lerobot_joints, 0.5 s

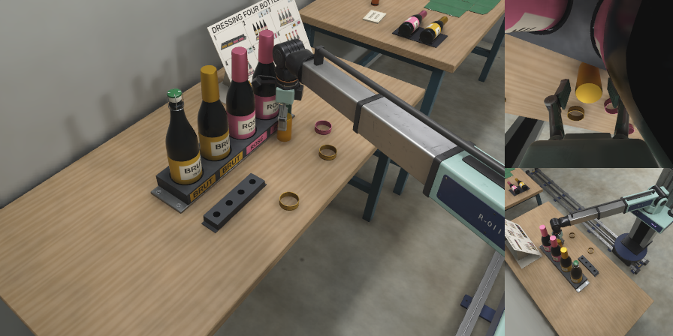R joints 22 87 201 200 0 -87 -45, 850 -317 69, 0 0 -100, 40 -92 0, 64. Torso joints 589. Camera 263 581 911, 44 -56 -70, -78 -62 0
{"j1.pos": 21.6, "j2.pos": 87.2, "j3.pos": 200.7, "j4.pos": 200.4, "j5.pos": 0.0, "j6.pos": -87.2, "j7.pos": -44.9, "grip.pos": 66, "t1.pos": 588.7}

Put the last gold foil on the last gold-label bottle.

{"j1.pos": 21.7, "j2.pos": 87.1, "j3.pos": 200.5, "j4.pos": 200.2, "j5.pos": 0.0, "j6.pos": -87.0, "j7.pos": -44.9, "grip.pos": 40, "t1.pos": 588.8}
